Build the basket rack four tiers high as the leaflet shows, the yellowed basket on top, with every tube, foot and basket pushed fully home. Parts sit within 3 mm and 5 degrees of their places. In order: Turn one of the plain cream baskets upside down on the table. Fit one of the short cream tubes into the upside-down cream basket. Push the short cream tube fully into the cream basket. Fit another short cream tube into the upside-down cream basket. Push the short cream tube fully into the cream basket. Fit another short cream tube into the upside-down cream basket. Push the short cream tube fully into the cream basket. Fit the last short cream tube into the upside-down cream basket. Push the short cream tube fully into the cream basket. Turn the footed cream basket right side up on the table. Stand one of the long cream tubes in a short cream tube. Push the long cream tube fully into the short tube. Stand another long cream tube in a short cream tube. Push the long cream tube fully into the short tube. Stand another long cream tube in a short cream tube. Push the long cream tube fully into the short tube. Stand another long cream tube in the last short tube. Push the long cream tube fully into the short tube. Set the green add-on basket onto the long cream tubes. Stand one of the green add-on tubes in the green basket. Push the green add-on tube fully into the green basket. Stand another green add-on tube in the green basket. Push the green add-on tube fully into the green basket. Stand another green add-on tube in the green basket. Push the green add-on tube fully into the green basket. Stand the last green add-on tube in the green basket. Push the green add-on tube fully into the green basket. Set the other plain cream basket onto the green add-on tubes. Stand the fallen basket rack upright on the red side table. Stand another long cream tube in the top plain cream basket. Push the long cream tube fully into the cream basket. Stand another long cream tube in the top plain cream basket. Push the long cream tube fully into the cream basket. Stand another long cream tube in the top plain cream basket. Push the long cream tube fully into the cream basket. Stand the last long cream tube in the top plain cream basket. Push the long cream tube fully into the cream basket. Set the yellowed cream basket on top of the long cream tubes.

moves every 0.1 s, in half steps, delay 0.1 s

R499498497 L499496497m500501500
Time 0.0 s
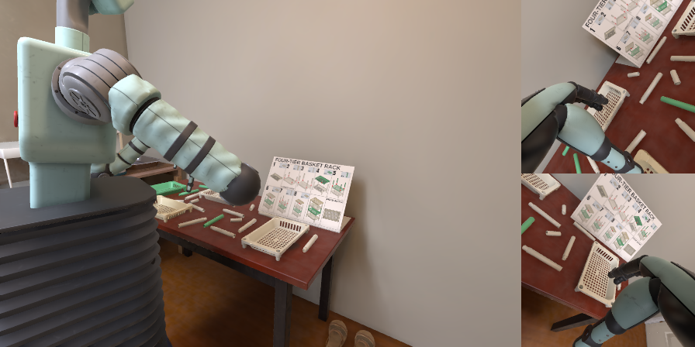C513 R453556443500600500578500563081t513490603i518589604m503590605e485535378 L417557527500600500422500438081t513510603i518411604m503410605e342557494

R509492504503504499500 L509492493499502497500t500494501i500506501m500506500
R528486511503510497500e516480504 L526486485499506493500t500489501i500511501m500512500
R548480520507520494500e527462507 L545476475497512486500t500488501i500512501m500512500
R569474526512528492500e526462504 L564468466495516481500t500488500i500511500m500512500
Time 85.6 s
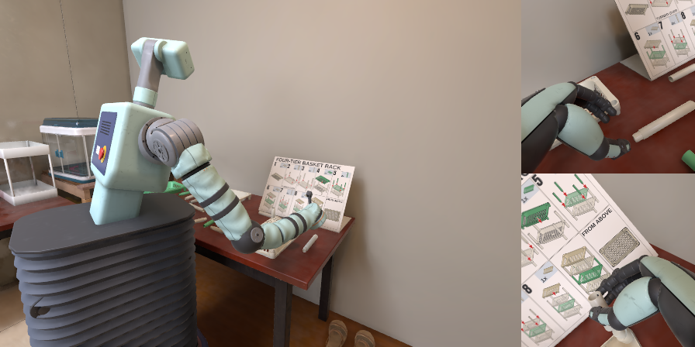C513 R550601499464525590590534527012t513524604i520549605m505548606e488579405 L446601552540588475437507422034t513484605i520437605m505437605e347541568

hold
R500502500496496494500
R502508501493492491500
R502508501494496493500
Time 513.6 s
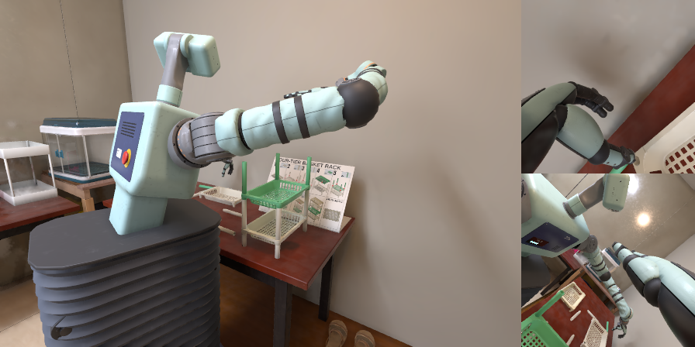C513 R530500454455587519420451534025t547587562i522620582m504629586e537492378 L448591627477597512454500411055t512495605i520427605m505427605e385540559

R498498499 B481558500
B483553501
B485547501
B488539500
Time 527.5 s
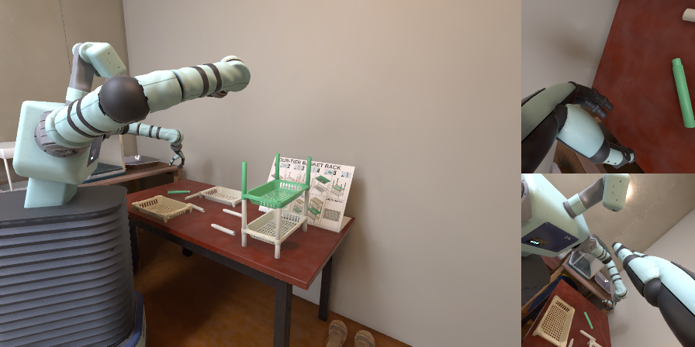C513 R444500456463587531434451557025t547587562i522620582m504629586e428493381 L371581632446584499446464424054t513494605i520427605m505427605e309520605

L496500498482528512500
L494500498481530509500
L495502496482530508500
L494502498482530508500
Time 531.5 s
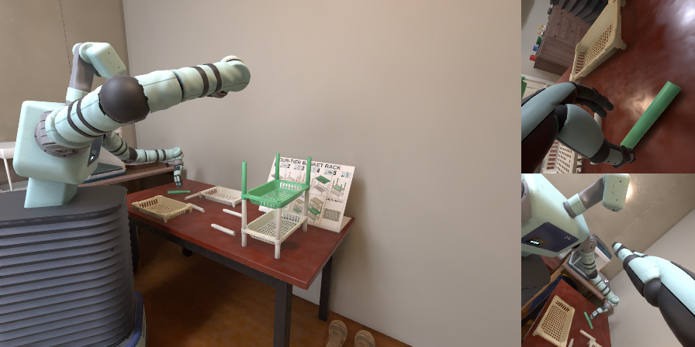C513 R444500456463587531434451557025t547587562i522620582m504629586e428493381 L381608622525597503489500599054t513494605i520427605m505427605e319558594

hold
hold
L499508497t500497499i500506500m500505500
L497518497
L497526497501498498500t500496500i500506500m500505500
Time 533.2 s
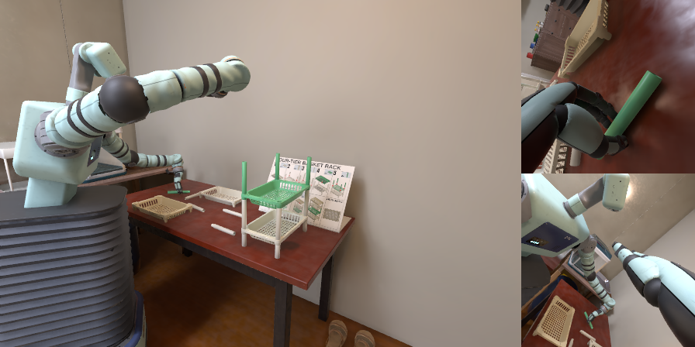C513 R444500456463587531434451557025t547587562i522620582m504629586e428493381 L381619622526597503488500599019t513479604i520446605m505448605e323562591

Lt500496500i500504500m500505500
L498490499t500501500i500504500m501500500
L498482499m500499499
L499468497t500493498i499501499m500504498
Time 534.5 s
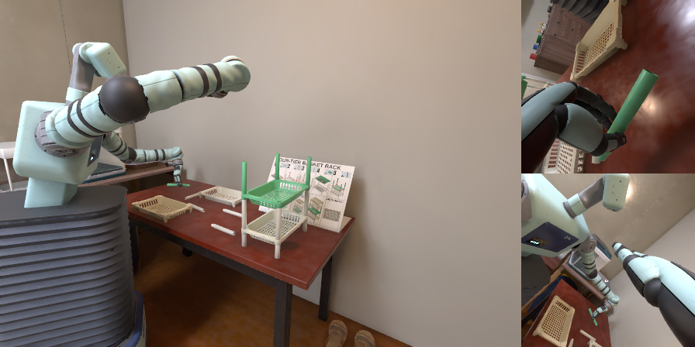C513 R444500456463587531434451557025t547587562i522620582m504629586e428493381 L381608622526597503488500599012t513475604i520450605m506451605e318558594

L535492478505516498500
L556488465510524496500
L572484456513530495500e557510489
L576482453514534493500
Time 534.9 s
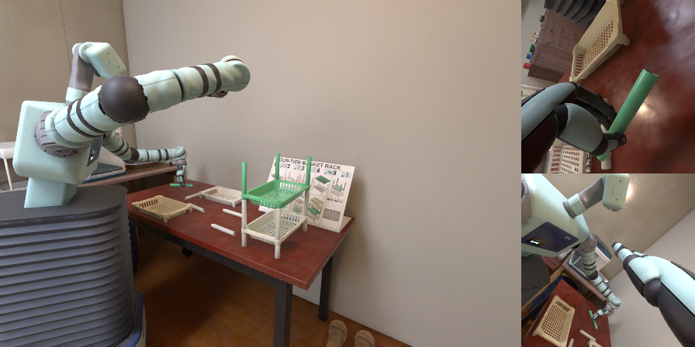C513 R444500456463587531434451557025t547587562i522620582m504629586e428493381 L390606617529596505502494600012t513475604i520450605m506451606e327559593

L576480453514534493500
L574478453516534493500
L572476452516534492500
L569474453516532492500
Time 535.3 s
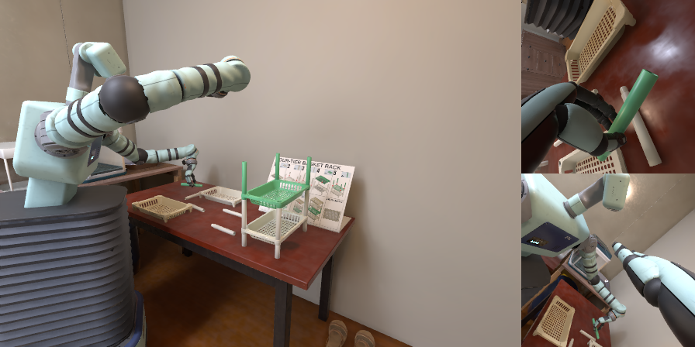C513 R444500456463587531434451557025t547587562i522620582m504629586e428493381 L406603608534594507525484596012t513475604i520450605m506451606e336559591

L569470453516532492500
L567468454516532492500
L565468453516532492500
L563466452517532490500
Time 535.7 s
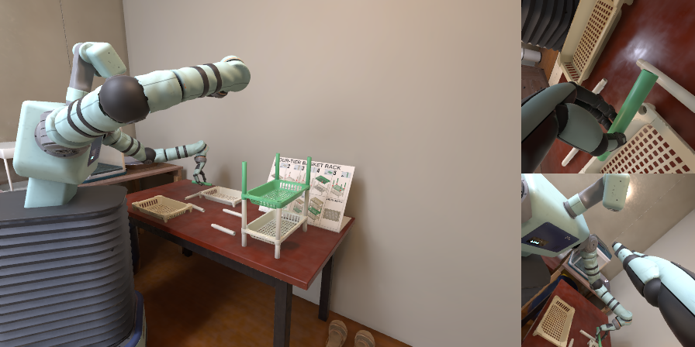C513 R444500455463587531434451557025t547587562i522620582m504629586e428493381 L422598598541591509546470584012t513475604i520450605m506451606e349557588

L560462454517532490500e560492471
L558460453519530491500m499509496
L557460452519530491500
L554458453519530491500
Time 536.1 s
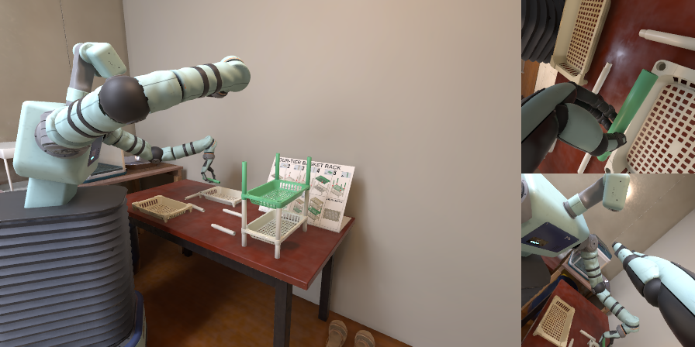C513 R444500455463587531434451557025t547587562i522620582m504629586e428493381 L436590588550586510562456565012t513475604i520450605m506451605e361555583

L552458452522530489500
L550456453522530489500
L550454453522528489500
L548454451522528489500
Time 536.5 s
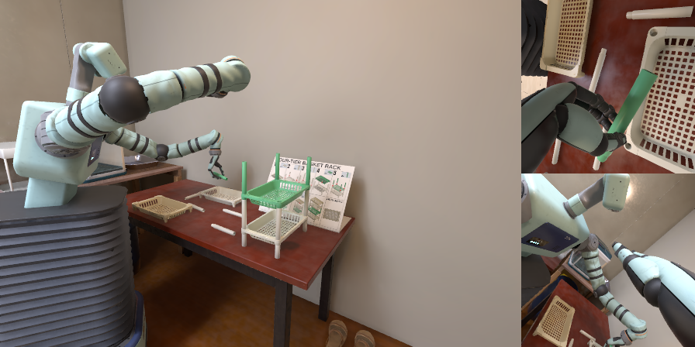C513 R444500455463587531434451557025t547587562i522620582m504629586e428493381 L449581577558581511571443541012t513475604i520450605m505451605e372551577

L544452451522528489500
L541452452522528489500
L540452451524528488500
L538450451524526488500e535482458
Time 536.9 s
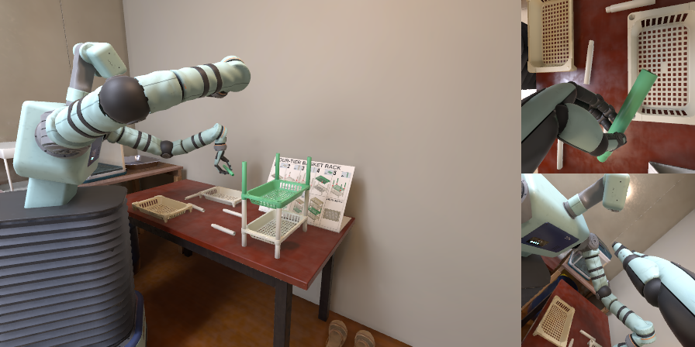C513 R444500455463587531434451557025t547587562i522620582m504629586e428493381 L460571567566574510573433514012t513475604i520450605m505451605e381545570

L536448450524526488500t500486496
L532448448524526488500
L530450449524524488500
L530448449524524488500
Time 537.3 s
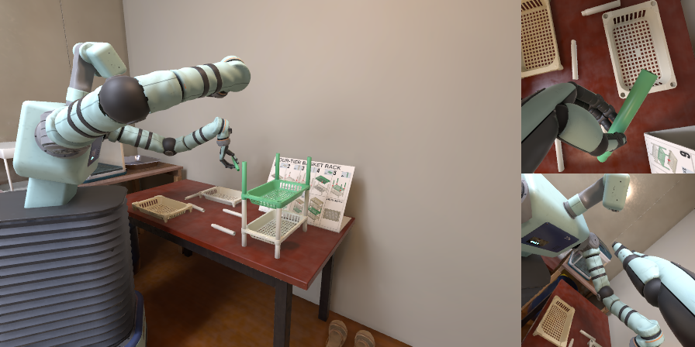C513 R444500455463587531434451557025t547587562i522620582m504629586e428493381 L469561555574566509567427486012t513475604i520450605m505451605e388541562

L527448451526524489500
L523448449527524487500
L520448447527524487500
L518448447527524487500
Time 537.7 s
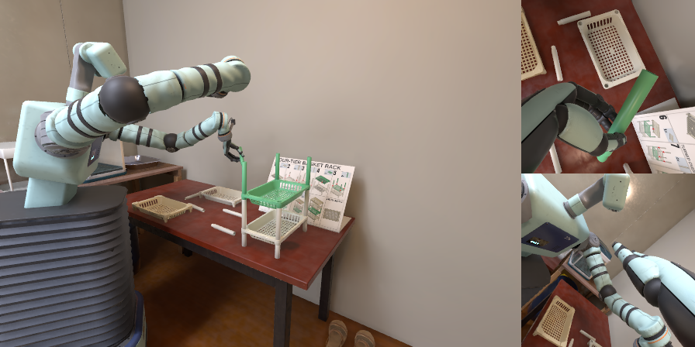C513 R444500455463587531434451557025t547587562i522620582m504629586e428493381 L477550544581558508556427460012t513475604i520450605m505451605e393535555

L516448446527522487500
L514448445527522487500
L511448446529522486500
L508448445529520486500
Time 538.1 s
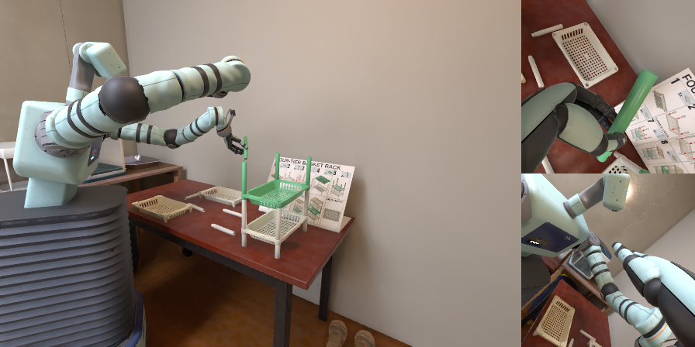C513 R444500455463587531434451557025t547587562i522620582m504629586e428493381 L482539532587549504541434436012t513475604i520450605m505451605e396529549

L506450444529518486500
L504452443528518485500
L501452444528520485500
L498456447529518488500
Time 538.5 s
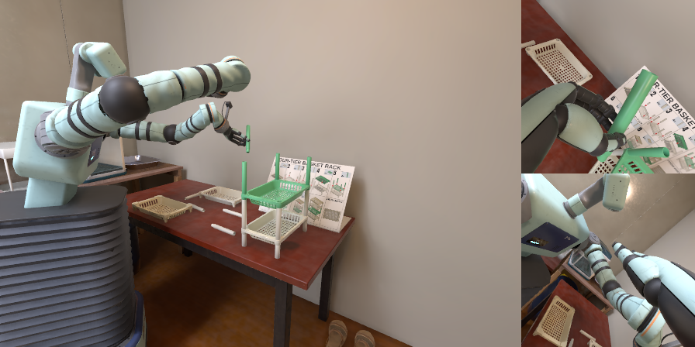C513 R444500455463587531434451557025t547587562i522620582m504629586e428493381 L484528519592540501524448418012t513475604i520450605m505451605e399524543

L496460451527516487500t499486496m499509495
L496470462519512491500
L495480476511508494500
L496490490506504496500
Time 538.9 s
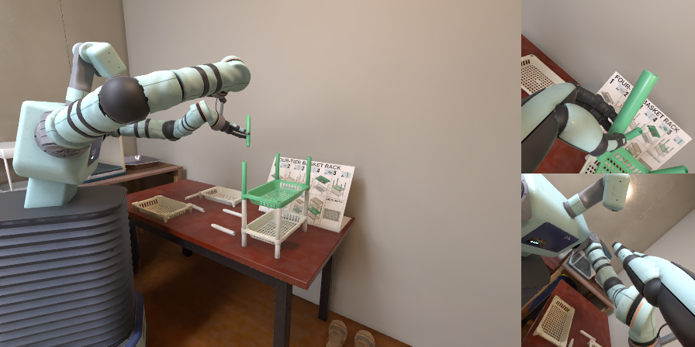C513 R444500455463587532434451557025t547587562i522620582m504629586e428493381 L485520508595532497509464407012t512476604i520450605m504452605e400519539

L496494498
hold
hold
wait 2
L494496504
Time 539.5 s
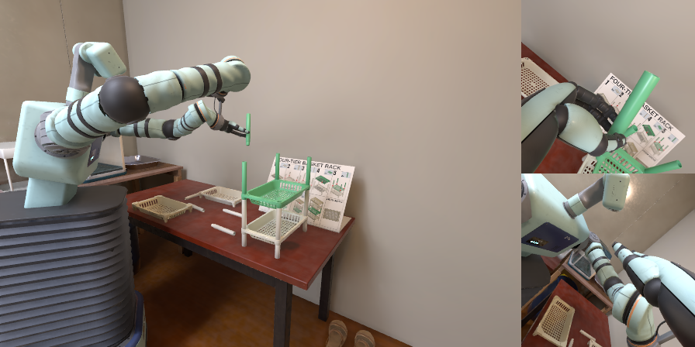C513 R444500455463587532434451557025t547587562i522620582m504629586e428493381 L485519506595531496507466406012t512476604i520450605m504452605e400519539

hold
hold
hold
B500497500
B501488500
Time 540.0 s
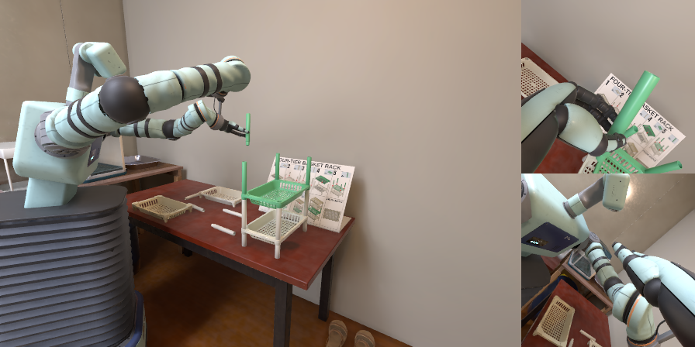C513 R444500455463587532434451557025t547587562i522620582m504629586e428493381 L484519507595531496507466406012t512476604i520450605m504452605e400519539

B503476500
B504463501
B505453501
L502498490 B506445500
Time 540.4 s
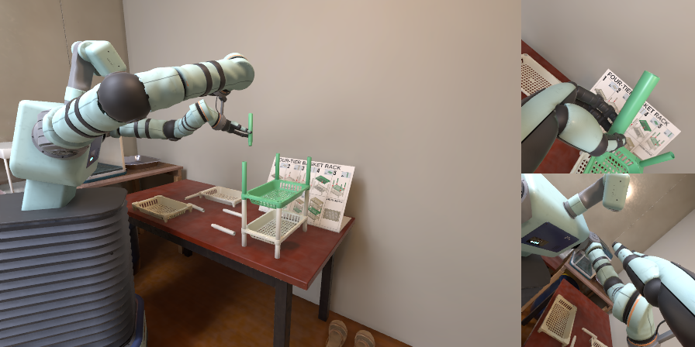C513 R448500448463588531434452558025t547587562i522620582m504629586e433493372 L488518499595530496507466406012t512476604i520450605m504452605e404519530

B506440500
B506439501
B506441501
B506444500
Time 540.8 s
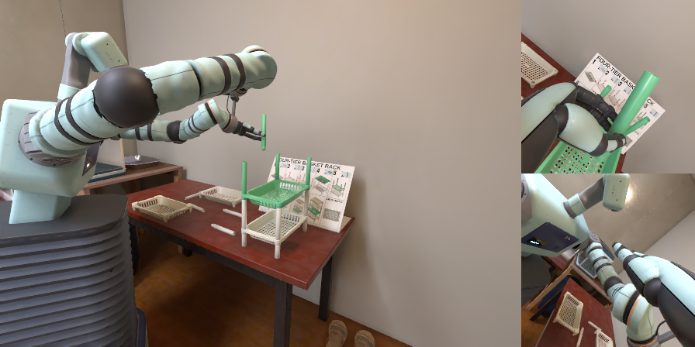C513 R461500423463587532434451557025t547587562i522620582m504629586e444493350 L501519475595531497508466406012t512476604i520450605m504452605e416519507

B505451500
B504461501
B503472500
B502485500
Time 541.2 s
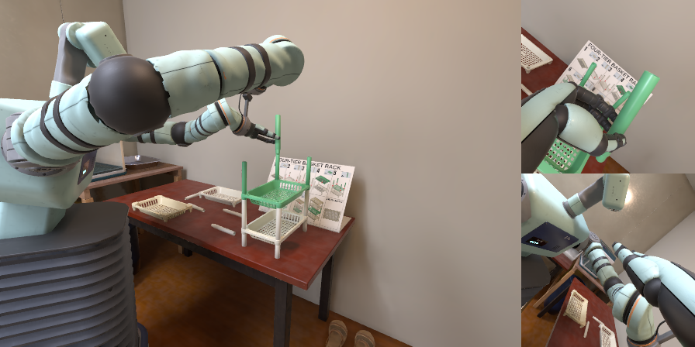C513 R472500402462587532434451557025t547587562i522620582m504629586e456492328 L512519454595531497508467406012t512476604i520450605m504452605e427519486

hold
hold
hold
hold
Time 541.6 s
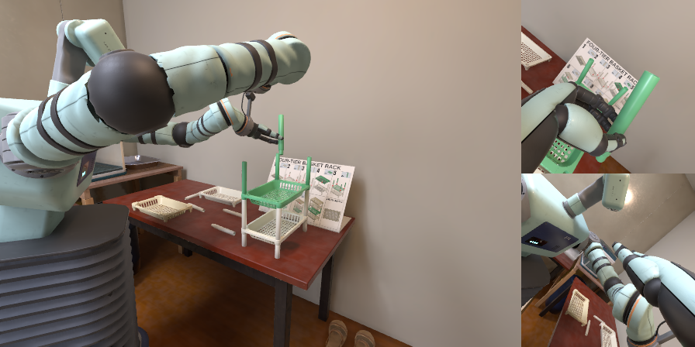C513 R472500402463587531434451557025t547587562i522620582m504629586e457492327 L512519453595531497508466406012t512476604i520450605m504452605e427519485

hold
hold
hold
hold
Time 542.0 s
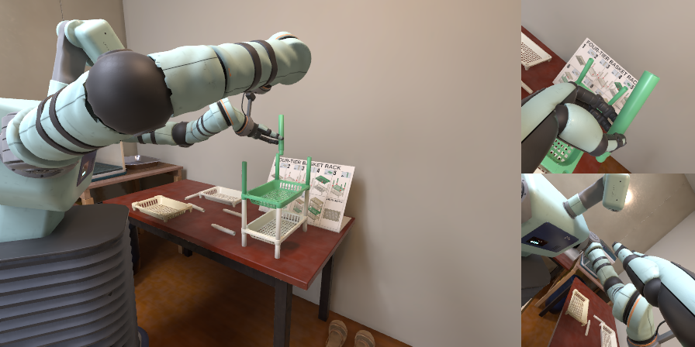C513 R473500401462587531434451557025t547587562i522620582m504629586e457493327 L513519452595531497508466406012t512476604i520450605m504452605e428519485

R511494515501502498500 L496518500
R529490529503506499500 L496544498
R545490549503510497500 L496570498
R558494563503514497500 L496586500
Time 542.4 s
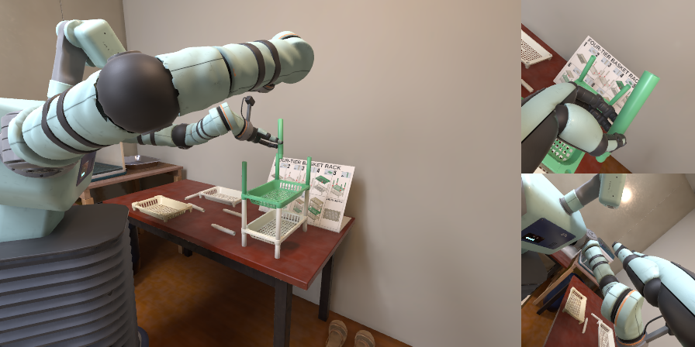C513 R476499404464587533435451558025t547587562i522620582m504629586e459493331 L512524453595531497508466406012t512476604i520450605m504452605e427521485

R562504571503516497500 L496594500
R557514571503516497500 L494592498
R553524570503516497500 L494578498
R550532568502516496500 L496560500
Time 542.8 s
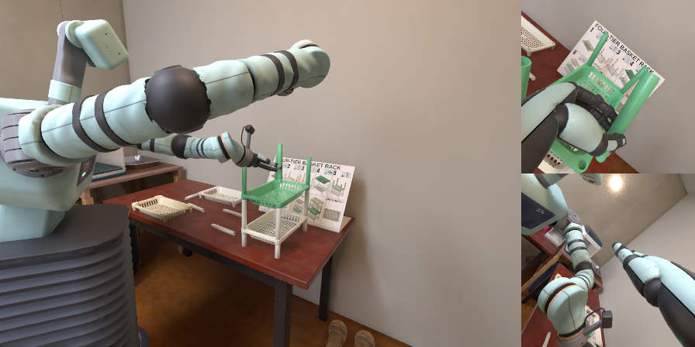C513 R490500419468587538441450563025t547587562i522620582m504629586e465494345 L512544452595530497508466406012t512476604i520450605m504452605e425531486

R546544567502516496500 L496538500
R540554566501516498500 L495520502
R535562562498514499500
R530568558498514499500 L496500500
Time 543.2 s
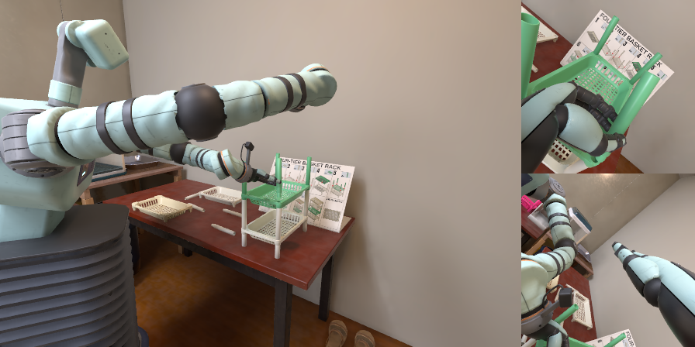C513 R501510434473587542448450569025t547587562i522620582m504629586e469498359 L512555452595530497508466406012t512476605i520451605m504452605e424535485

R523574555498514499500
R518578551496514498500 L497496501
R515576547496512498500
R509574541497510501500
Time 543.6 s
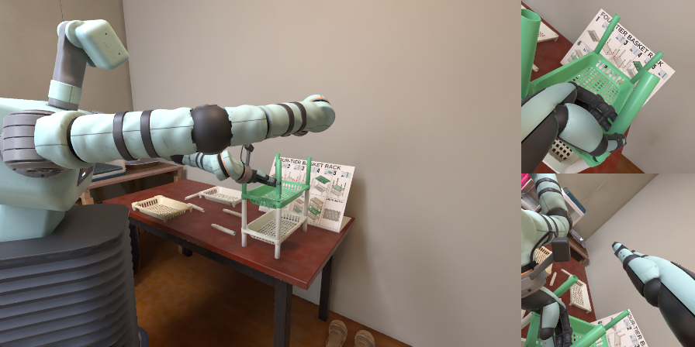C513 R507527446476587542455452575025t547587562i522620582m504629586e471506371 L512555452595531497508466406012t512476605i520451605m504452605e424536485

R503556529498508499500 L496496500498500499500
R499534517498506499500
R497514507
hold
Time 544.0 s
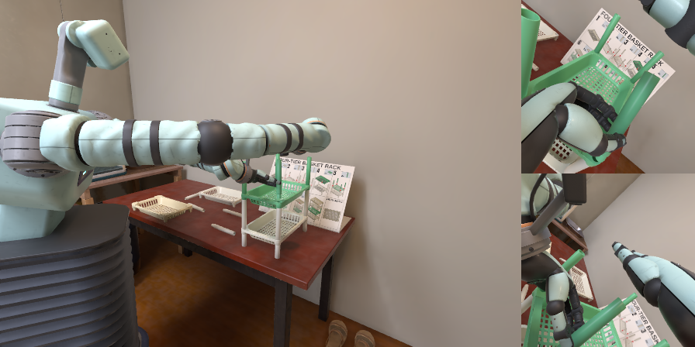C513 R509540453478588542460452578025t547587562i522620582m504629586e470513377 L512555452595530497508466406012t512476605i520451605m504452605e424536485

hold
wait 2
L497496501
R491496501 L498496499
R489496500
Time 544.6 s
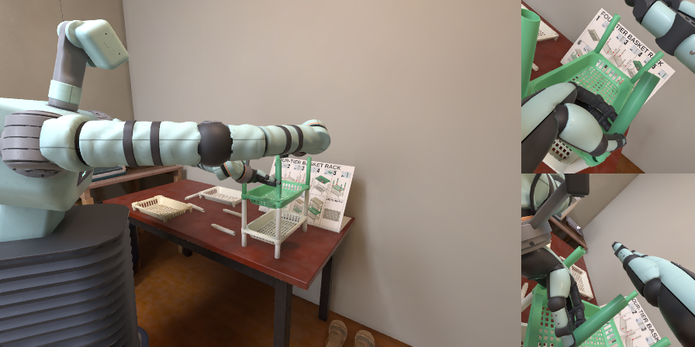C513 R510541453478588542460453578025t547587562i522620582m504629586e470513378 L512555452595530497508466406012t512476605i520451605m504452605e424536485

Lt499485495i499505498
hold
hold
R494496500 L497504501502498496500
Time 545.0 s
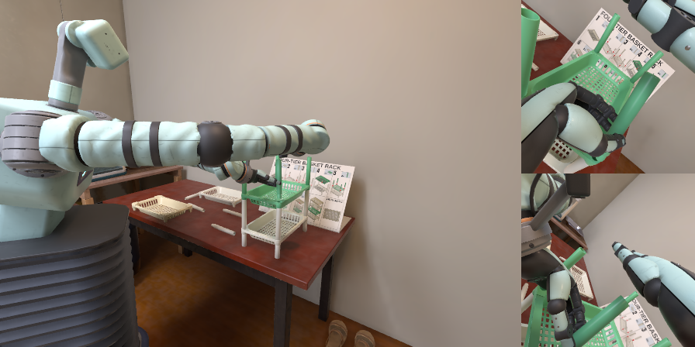C513 R509540453478588542460453578025t547587562i522620582m504629586e470513377 L512555452595530497508466406012t511476604i519451605m504452605e424535485

L496510500502498494500
L496512500
L497508503
L498502506
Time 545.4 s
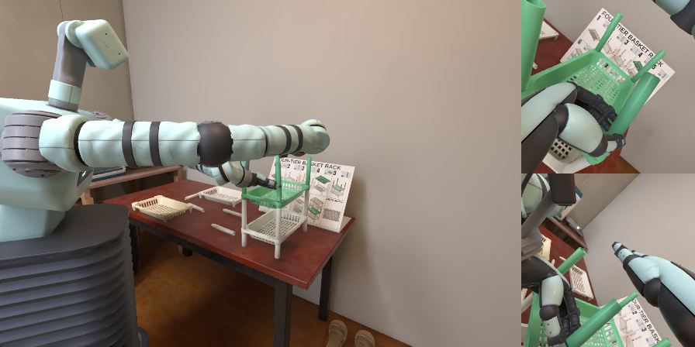C513 R509540453478588542460453578025t547587562i522620582m504629586e470513377 L512558452596528498508466406012t511476604i519451605m504452605e424537484

L497500507
R494502500 L495498507
R494510500 L495496507503500499500
R496514498 L498496499513500499500
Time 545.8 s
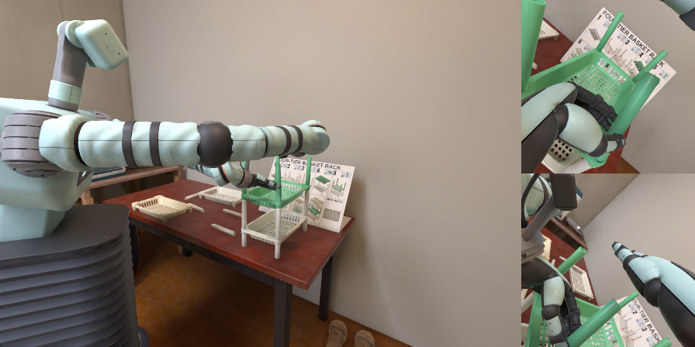C513 R509541453478588542460453578025t547587562i522620582m504629586e470513377 L512558453596528498508467406012t511476604i519451605m504452605e424537485

R496516498 L498494490527500503500
R494518498 L497494486533500503500
R494518498499502497500 L497496486532500502500
R494518500 L496496488530500501500
